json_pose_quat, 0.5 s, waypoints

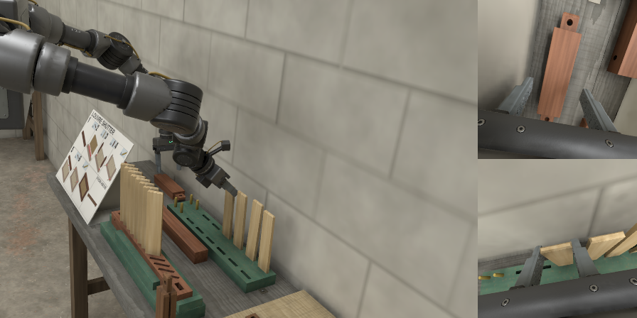R 672 -21 199, 71 17 -69, 24 -97 1, 41. L 582 417 87, 3 -17 -98, -97 -23 1, 72. Base. Camera 214 -1238 790, 34 87 -35, 94 -33 10
{"right": {"position": [0.672, -0.021, 0.199], "rotation": [0.044, -0.912, -0.111, -0.392], "gripper": 0.041}, "left": {"position": [0.582, 0.417, 0.087], "rotation": [0.056, 0.782, -0.617, 0.067], "gripper": 0.072}, "base": [0.000, 0.000, 0.000]}

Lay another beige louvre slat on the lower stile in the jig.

{"right": {"position": [0.668, -0.025, 0.224], "rotation": [0.047, -0.911, -0.117, -0.392], "gripper": 0.030}}
